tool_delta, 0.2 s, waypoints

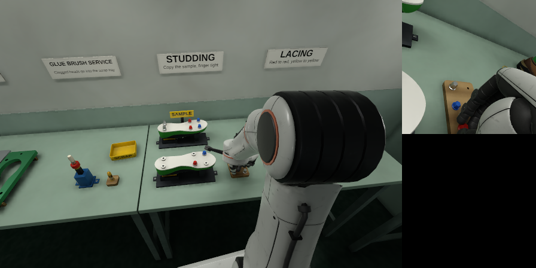R 164 714 549, 0 100 0, 49 0 87, 5, tips 21 52 176, 34 77 178, 9 78 179, -14 58 85, -31 57 78. Base. Camera 761, 0 67 75, 100 0 0

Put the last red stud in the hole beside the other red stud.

R503498463500500482495t500504499i499498499m500498498r500500500l500500500 B501501500
